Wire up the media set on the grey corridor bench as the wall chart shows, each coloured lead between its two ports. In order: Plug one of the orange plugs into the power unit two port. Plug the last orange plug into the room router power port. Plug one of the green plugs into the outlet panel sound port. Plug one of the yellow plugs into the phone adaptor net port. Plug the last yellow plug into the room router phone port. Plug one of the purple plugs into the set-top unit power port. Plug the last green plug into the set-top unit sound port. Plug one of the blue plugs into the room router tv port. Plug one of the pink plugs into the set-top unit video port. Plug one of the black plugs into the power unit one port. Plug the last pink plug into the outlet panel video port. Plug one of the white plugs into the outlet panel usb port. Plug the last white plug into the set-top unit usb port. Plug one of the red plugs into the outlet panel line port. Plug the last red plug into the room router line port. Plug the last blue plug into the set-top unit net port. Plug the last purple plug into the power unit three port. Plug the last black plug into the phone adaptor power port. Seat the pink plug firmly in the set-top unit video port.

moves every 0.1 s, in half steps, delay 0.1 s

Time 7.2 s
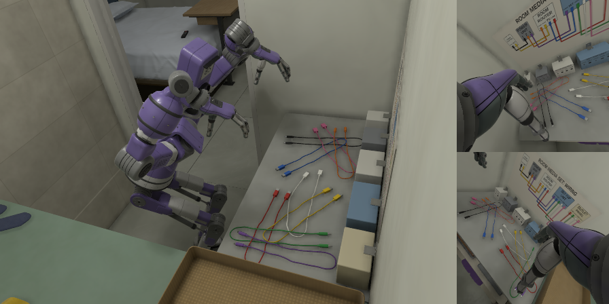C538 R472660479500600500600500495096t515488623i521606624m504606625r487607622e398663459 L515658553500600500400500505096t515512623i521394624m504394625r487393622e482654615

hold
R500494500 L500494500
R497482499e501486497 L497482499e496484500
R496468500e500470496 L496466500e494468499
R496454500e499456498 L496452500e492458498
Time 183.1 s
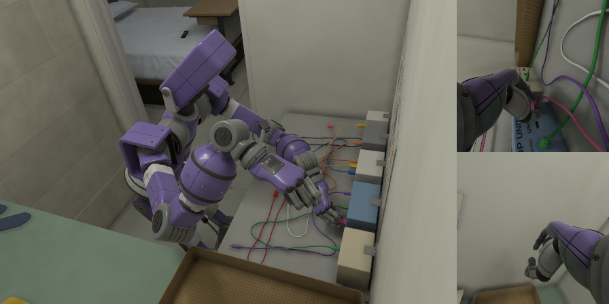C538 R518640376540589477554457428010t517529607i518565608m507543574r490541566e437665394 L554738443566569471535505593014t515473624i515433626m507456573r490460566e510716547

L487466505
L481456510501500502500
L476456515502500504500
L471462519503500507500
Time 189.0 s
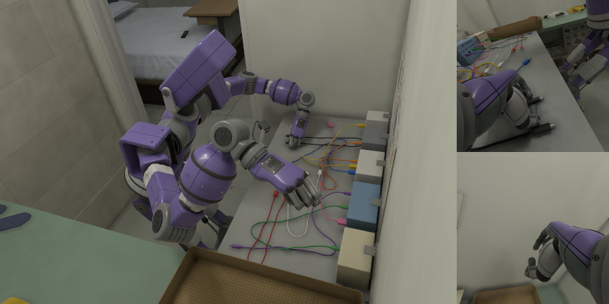C538 R518640376540589477554457428010t517529607i518565608m507543574r490541566e437665394 L531753571467594507520500598009t518470606i518436607m506456575r490460566e490693618

Lt500498501i500502501
Lt500496501i500504501
hold
Lt499496500i500505500
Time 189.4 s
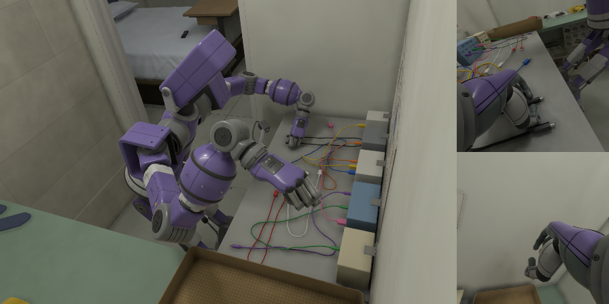C538 R518640376540589477554457428010t517529607i518565608m507543574r490541566e437665394 L531753571467594507520500598005t518468606i518439608m506456575r490460566e490693618

Li500505500
Lt499498500i500505500
Lt499500500i500500501
Lt500500499i500502499m500500499r500500499
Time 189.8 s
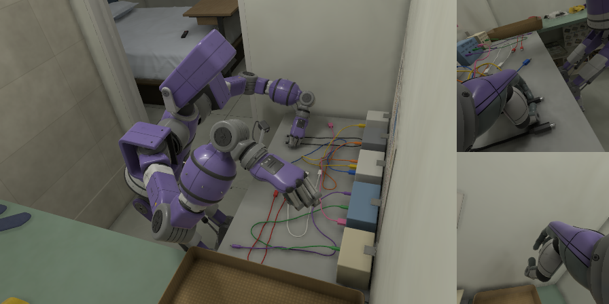C538 R518640376540589477554457428010t517529607i518565608m507543574r490541566e437665394 L531753571467594507520500598002t518466606i518442608m506456574r490460566e490693618

Lt500496497i501504497m500500497r500500497
Lt500494497i501506497
L501502502t501494498m500500497r500500497
L501494502t501494498i501506498m500500497r500500497
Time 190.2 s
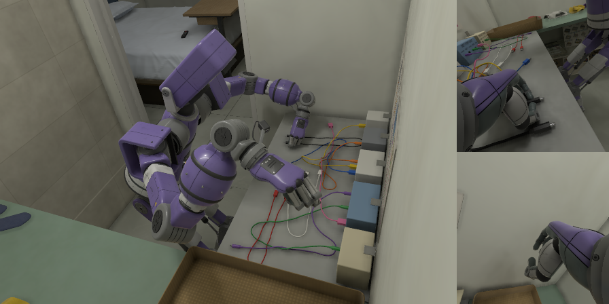C538 R518640376540589477554457428010t517529607i518565608m507543574r490541566e437665394 L531754571467594507520500598000t518465605i519443607m506456572r490459563e490693618

L501484502i501507498m500500497
L500468500i501506498m500500497r500500497
L500454500t500497499i501503499m500500497r500500497
L500448500m500500497
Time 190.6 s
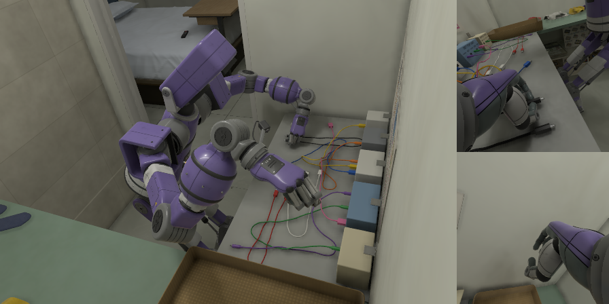C538 R518640376540589477554457428010t517529607i518565608m507543574r490541566e437665394 L531748571467594507520500598000t518465606i519444608m506456568r490459560e490690620

L500450500m500500497r500499498
L499468498t500497499m500499498
Lr500498499
hold
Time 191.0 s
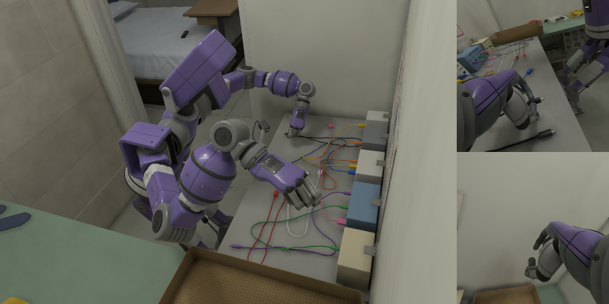C538 R518640376540589477554457428010t517529607i518565608m507543574r490541566e437665394 L531741571467594507520500598001t518466606i519443608m506455565r490458558e490686621

L500500500
hold
hold
L510492498503486501500e500484504
L522486495506470499500e497478508
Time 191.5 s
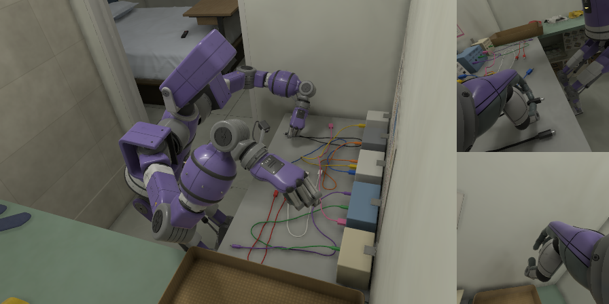C538 R518640376540589477554457428010t517529607i518565608m507543574r490541566e437665394 L531741571466594506516499599001t518466606i519443608m506455565r490457557e490685621

L528480495508462499500e494472511
L525482493506462499500
L525480493506462499500
L525480493506462499500
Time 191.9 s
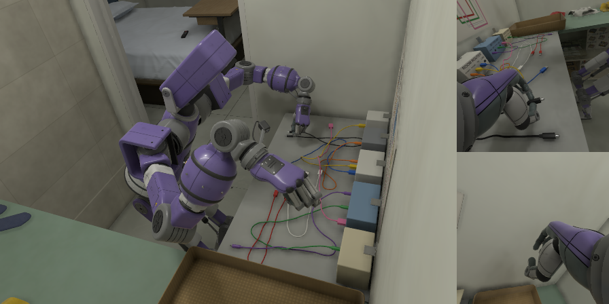C538 R518640376540589477554457428010t517529607i518565608m507543574r490541566e437666394 L536737569465594503493495600001t518466606i519443608m506455565r490457557e489681623

L526480495507462501500
L524480496507462501500
L521476498507462501500
L513474501505464502500
